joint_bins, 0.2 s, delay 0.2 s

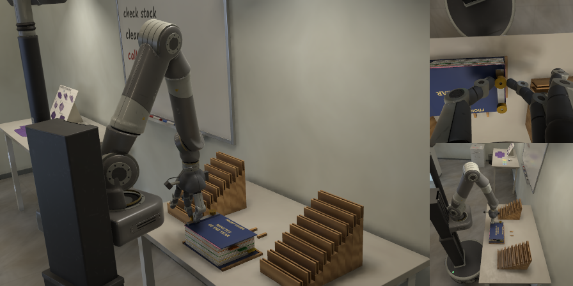R joints 30 21 34 143 -32 23 -49, 385 28 112, 2 5 -100, 34 94 6, 23, tips 0 -26 176, 30 108 171, 0 20 178, -30 99 175. Torso joints 806. Base. Camera -777 -1152 861, 71 64 -28, 66 -75 -6

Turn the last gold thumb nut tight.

98 124 100 129 145 124 200 14 128 128 128 128 128 128 128 128 128 128 128 128 128 128 128 128
